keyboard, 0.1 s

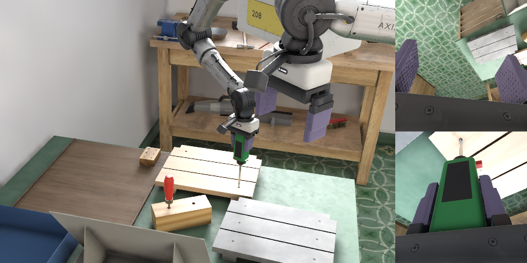R 167 863 1424, 0 100 0, -78 0 62, 42. L 149 355 667, 0 100 0, -60 0 80, 94. Base. Camera 1088, 1 50 87, 100 -2 0

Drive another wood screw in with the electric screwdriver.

R> r1 s2 x10
